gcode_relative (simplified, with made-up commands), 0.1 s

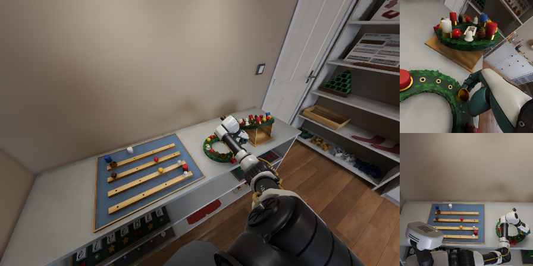R 377 -680 877, 0 0 -100, -31 -95 0, 29, tips 15 23 124, 24 67 126, 6 67 125, -11 43 56, -22 42 50. Base. Camera 70 -63 1473, 58 -52 -63, -66 -75 2

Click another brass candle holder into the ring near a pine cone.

G91 G1 X-0.1 Y-0.6 Z-1.4 A0.0 B0.0 C0.0 S13.7
M100 (thumb) 1.6 8.2 -3.9
M100 (index) -0.4 -2.6 -1.3
M100 (middle) -0.3 -2.4 -1.6
M100 (little) 0.6 0.0 1.2
